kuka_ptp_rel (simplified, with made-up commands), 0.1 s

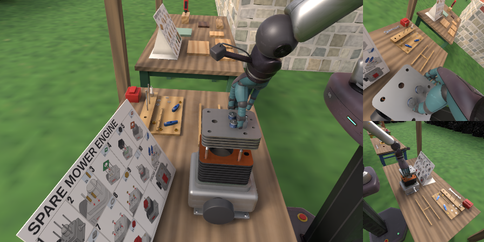R joints -65 34 -57 123 7 37 95, 408 36 272, 4 23 -97, 7 -97 -22, 72, tips 15 7 126, 21 95 126, 4 94 126, -13 92 121, -28 92 108. Torso joints 785. Base. Camera 530 558 628, 3 -81 -59, -100 -6 3

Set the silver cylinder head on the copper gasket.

PTP_REL {A1 0.20, A2 0.16, A3 0.19, A4 -0.06, A5 0.12, A6 -0.12, A7 -0.06}
GRIP(56.9)
